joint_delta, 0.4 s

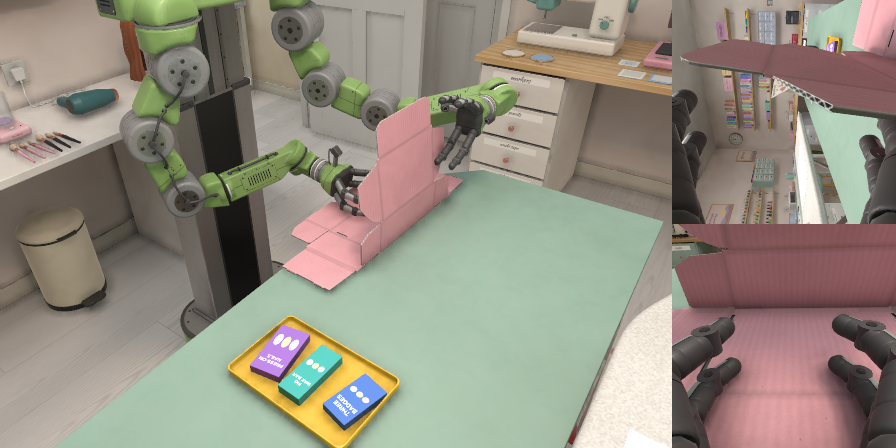R joints -66 -35 39 95 80 81 -36, 432 41 829, 99 1 -15, 1 -100 0, 73, tips 18 -45 147, 18 45 146, -18 45 147, -18 -45 147. L joints 19 23 35 51 150 -141 -16, 576 121 1006, -2 -100 -1, 0 1 -100, 126, tips 18 73 147, 18 -74 147, -18 -74 146, -18 74 146. Torso joints 572. Base. Camera 1055 -881 1517, -52 64 -57, 79 61 -3

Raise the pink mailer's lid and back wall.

R502499499500505497503499t500500500i500500500m500499500r500499501 L499380537590498481518500t501500500i500501499m500500500 B500500500
